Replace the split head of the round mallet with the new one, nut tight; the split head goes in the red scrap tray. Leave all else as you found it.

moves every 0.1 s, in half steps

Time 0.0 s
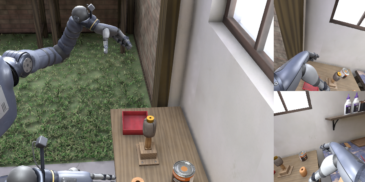C535 R476692411537564567592484465096t515488623i521606624m504606625r487607622l472604602e391732391 L486667567538566435413502451096t515512623i521394624m504394625r487393622l472396602e411703615

hold
B503500505
B512500516
B523501532
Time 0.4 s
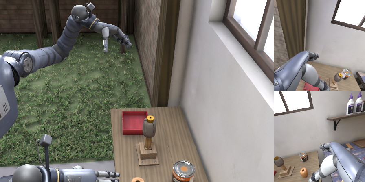C535 R481692414535564568593483468096t515488623i521606624m504606625r487607622l472604602e395732392 L486667570540566436415502448096t515512623i521394624m504394625r487393622l472396602e411703616

R508504502 L506504501 B534501547
L505504503 B542502558
L501502503 B547503566
R501500503 B550503570
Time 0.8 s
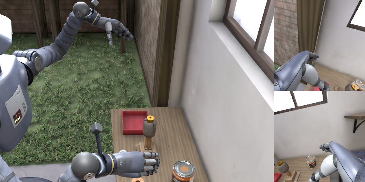C535 R513692436522564573598484485096t515488623i521606624m504606625r487607622l472604602e429732397 L488667591551566445426502433096t515512623i521394624m504394625r487393622l472396602e406703621

B550503567
B546503563
B540502556
B531502543
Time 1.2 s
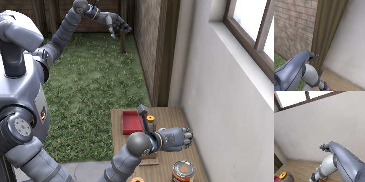C535 R540692463508564576599484503096t515488623i521606624m504606625r487607622l472604602e466732411 L488667611560566455439501421096t515512623i521394624m504394625r487393622l472396602e400703625

B521501529
R496496495 B510501513
R495496493 L500496496
hold
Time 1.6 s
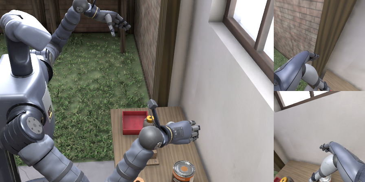C535 R544692469505564576598484507096t515488623i521606624m504606625r487607622l472604602e476732415 L487667614562566457442502419096t515512623i521394624m504394625r487393622l472396602e399703626

L498498499
hold
hold
hold
